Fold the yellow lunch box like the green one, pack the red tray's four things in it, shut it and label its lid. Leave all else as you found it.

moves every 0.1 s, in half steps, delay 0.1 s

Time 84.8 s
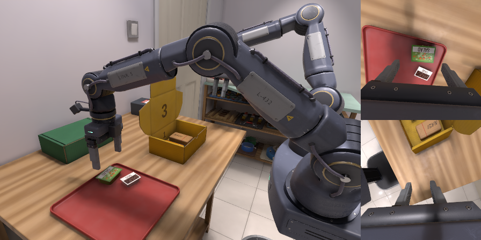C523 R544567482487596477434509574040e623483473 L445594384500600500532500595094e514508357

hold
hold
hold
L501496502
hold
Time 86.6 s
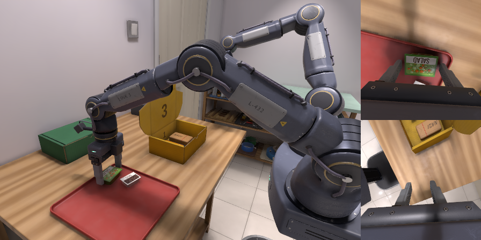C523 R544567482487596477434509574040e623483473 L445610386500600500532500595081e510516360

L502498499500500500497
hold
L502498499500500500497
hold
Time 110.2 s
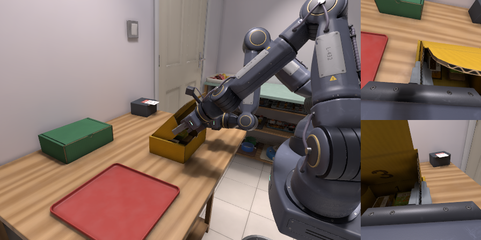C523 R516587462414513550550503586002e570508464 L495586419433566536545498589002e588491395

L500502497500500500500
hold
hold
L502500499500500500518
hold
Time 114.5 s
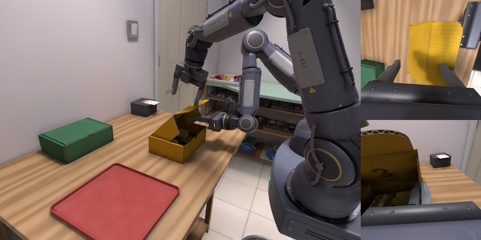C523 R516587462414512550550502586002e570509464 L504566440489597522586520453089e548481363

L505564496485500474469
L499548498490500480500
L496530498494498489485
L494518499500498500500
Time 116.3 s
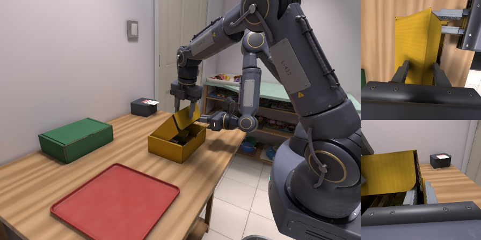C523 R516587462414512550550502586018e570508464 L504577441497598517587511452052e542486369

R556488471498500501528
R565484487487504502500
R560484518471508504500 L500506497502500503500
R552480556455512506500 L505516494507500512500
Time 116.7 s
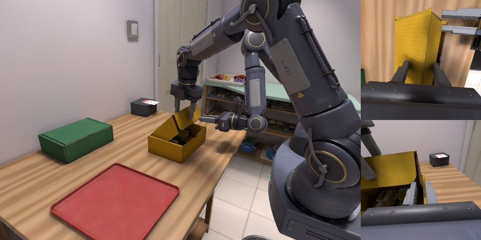C523 R526585459415515550552508585018e574505466 L504577440497598517587511452052e542486369

R541476579444512509500 L511524492511500522500
R538474589440514510500 L514528489515500526500
R534476587439514508500 L514528489516500528500e543478501
R518478588439514508500 L513530490516500528500
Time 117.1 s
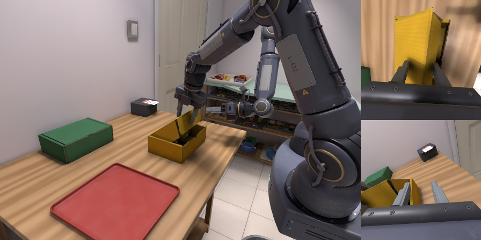C523 R535580476418530549558544569046e605491477 L506582439482595526584529454052e549482367

R494480589442516508500 L511528492516500528500
R461488581452514509500 L510530493515500526500
R432494573459514508500 L510528493511500522510
R416502562466512505500 L510516487498498501500
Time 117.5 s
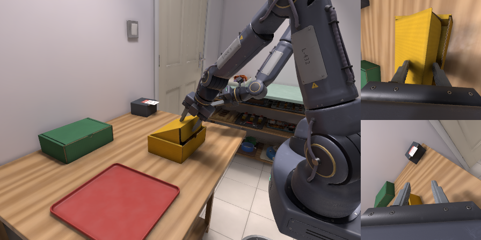C523 R531577494421543544559570540046e619487477 L508588438463586536576550459052e562480375

R410502554471512504500 L512506483486498481524
R408502551472510506500 L514500482480498470500
R408502551473510507500 L518500487481500467522
R411502554473512507500 L522502489483500468500
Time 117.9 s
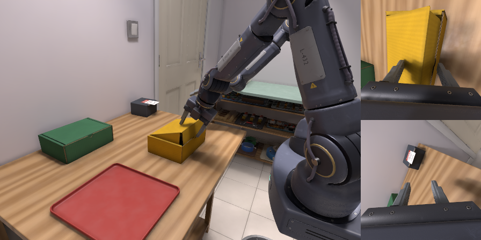C523 R512577507422549540559579518046e610493482 L511590435475593527582535456083e552482369

R409502552474512505500 L520504490486500471500
R406504555472510506500 L517512490487500472500
R409504552472510506500 L511518492488502477500
R409504555472512506500 L508522494490500483500
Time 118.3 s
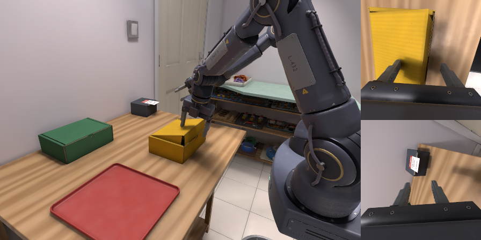C523 R491579521424554536556583494046e596500482 L514592434496599516587512453088e544485369

R408506551475510506500 L506522495493500488500
R417530542482508506500 L505520496
R436550528490506503500 L503514498
R464542515
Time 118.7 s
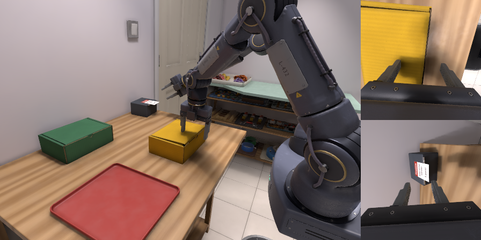C523 R475583530424556532552583479046e577512477 L515595434501599514588506452088e541488371

L500496497500500500460
L489468496502500499460
R502498496 L468444494502500499460
L441452491503500498500
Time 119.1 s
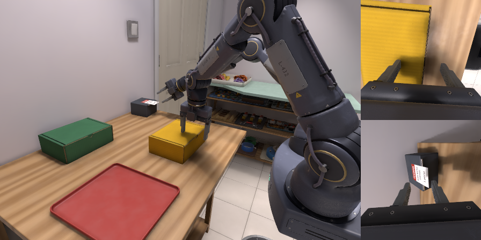C523 R472586531424556532552583478046e576514477 L513592433501599514588505452088e541486368

L420476490505500496500
L410488487508500497460
L408488486508500497460
L410486487506500498460
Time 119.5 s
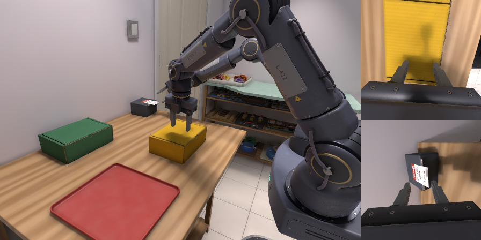C523 R472586531424556532552583478046e576514477 L496586431504598518588505452039e533491364

L416488488506500498468
L450492493
hold
hold
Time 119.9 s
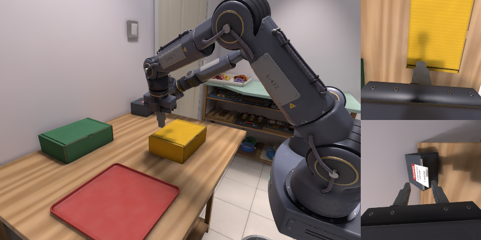C523 R472586531424556532552583478046e576514477 L482585429506598521588505452000e527495363

hold
R482516503
R464534509
R458538514
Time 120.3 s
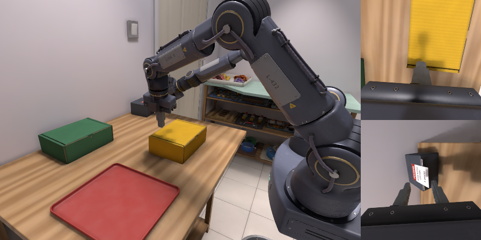C523 R469588531424556532552583478046e572519476 L482584429505598521588506452000e527495363

R465526513
R482510506
hold
R502498499
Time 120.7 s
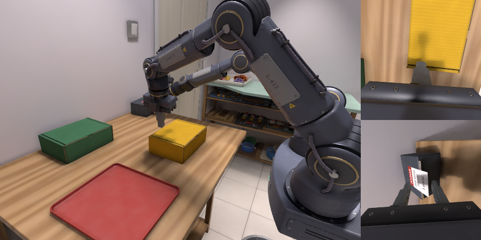C523 R463593534424556532552583478046e567526475 L482585429505598521588506453000e527495363

R502498499500500500460
R502498499500500500460
R503498498500500500460
R503498498
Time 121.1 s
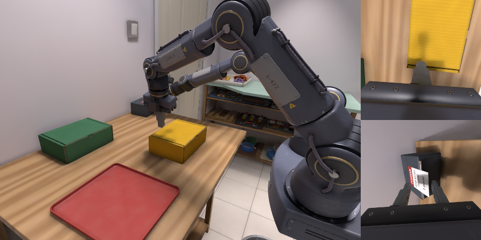C523 R463593534424556532552583478046e567526475 L482584429505598521588506453000e527495363

hold
R502498499500500500466
hold
hold
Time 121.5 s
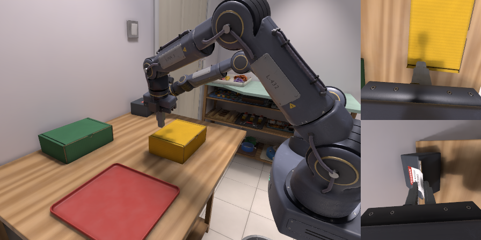C523 R463594534424556532552583478002e567526475 L482584429505598521588506453000e527495363

hold
hold
hold
hold
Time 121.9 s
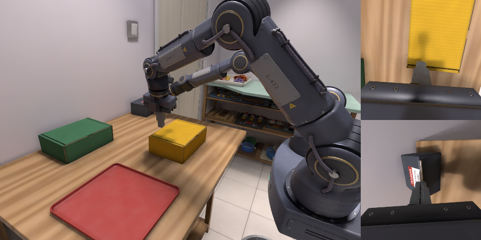C523 R463593534424556532552583478000e567526475 L482585429505598521588506453000e527495363

R505478496
R508454494500500500500
R518424487
R525410477
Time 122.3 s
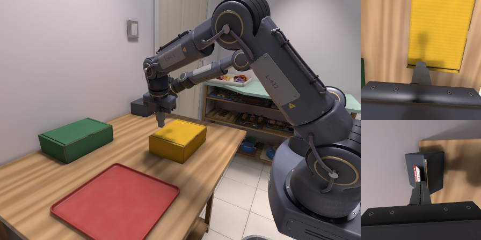C523 R465585533424556532552583478000e568520473 L482584429505598521588505453000e527495363

R535430447500502500500
R542460416
R548484400500502500500
R546494401500504500500
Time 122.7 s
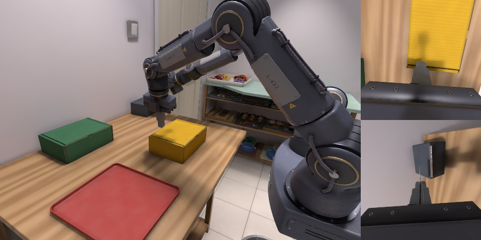C523 R473575518424556533551583478000e577502466 L482584429505598521588505452000e527495363

R547498398500504500500
R545498397500504500500
R545498397
R547498398500502500500
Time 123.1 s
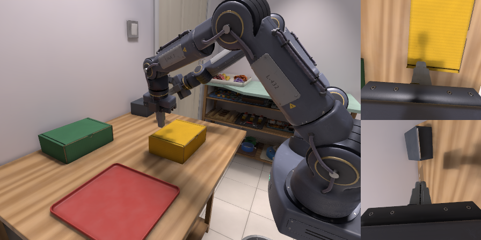C523 R483575494425556536550583476000e584491460 L482585429505598521588505452000e527495363

R547498398500504500500
R545498399
R545498399499504498500
R546498401
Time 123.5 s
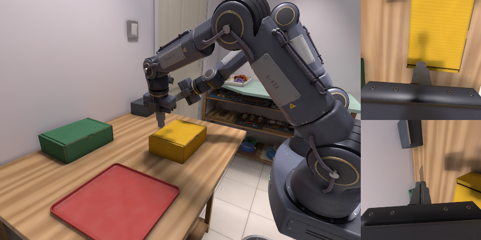C523 R492575475426556537550583475000e589485451 L482585429505598521588505453000e527495363

R547498398500504500500
R547498398
R545498399500504500500
R543502401
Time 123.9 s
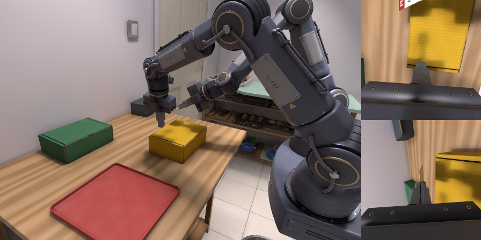C523 R501574454427556539549583474000e592480441 L482585429505598521588505452000e527495363

R528520420
R512536442500502500500
R502528469
R500510490
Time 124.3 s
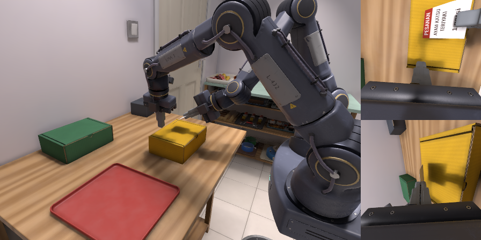C523 R505580441427556540549583473000e588482434 L482585429505598521588505453000e527495363

hold
hold
hold
hold
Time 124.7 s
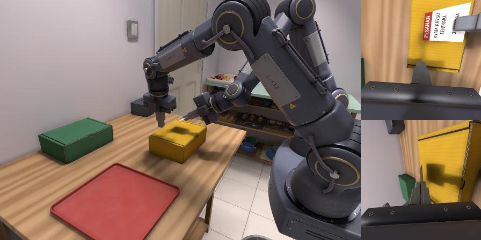C523 R505580441427556540549583473000e588482434 L482585429505598521588506453000e527495363

hold
R501498502
hold
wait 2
R505516496 L525510537
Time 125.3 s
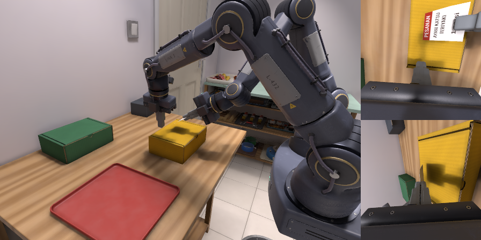C523 R504580441427556540549583473000e588482434 L482585429505598521588506453000e527495363

R508532497501500502500 L546520573
R512540496502500503500 L556530588500502500500
R514538495503500508500 L549532576
R514538492507500512500 L535538547
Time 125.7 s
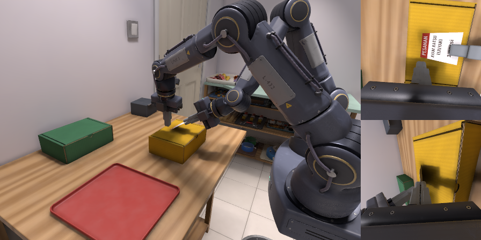C523 R506586441426554541548584474000e581486433 L491589443505598521588505452000e529499374

R512532493508500514500 L518536517
R510520493 L506524501
R505506496 L503508498
hold
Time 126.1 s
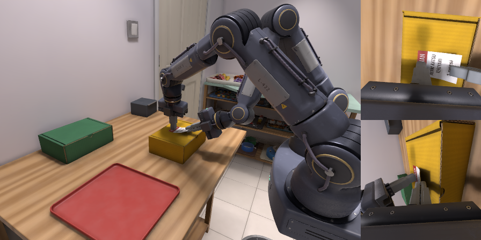C523 R508592440423547543541588477000e575491430 L494595447505598521588505452000e529501377

hold
R502498499500500500512
hold
hold
hold
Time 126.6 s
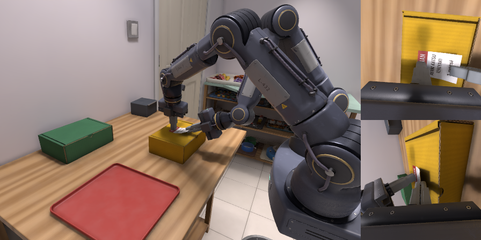C523 R508592439423547543541588477011e575491430 L494595447505598521588506452000e529501377

hold
hold
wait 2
R523492491
R559482472
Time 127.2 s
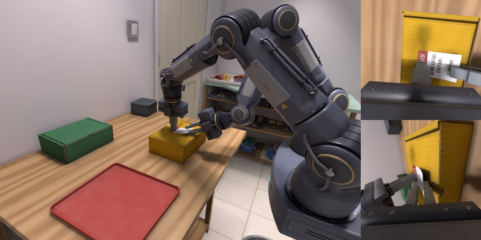C523 R508592439423547543542588477012e576490430 L494595447505598521588506452000e529501377

R583472481501498492500
R586464518503492480500
R578462554503490470540 L502496499
R572462571503488468540 L502486499
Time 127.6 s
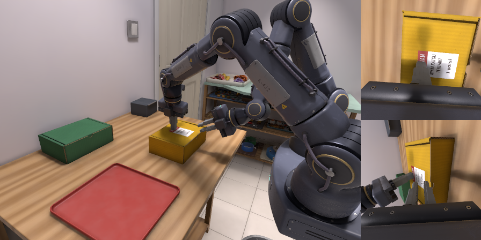C523 R524586439426554540550584480012e592480435 L494595447505598521588506452000e529501377

R567460577503486468540 L514480492e514484495
R561462579503486468540 L537488480
R553464575503486470540 L542500476
R541468562502486476540 L524510485
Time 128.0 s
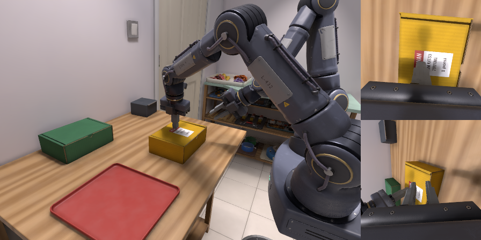C523 R537578456437569535570570488034e621473447 L499593445505598521588506452000e532496374

R533474555503486480540 L506514495
R527480543504490485540
R517488522503494490539 L502492499
L510480493
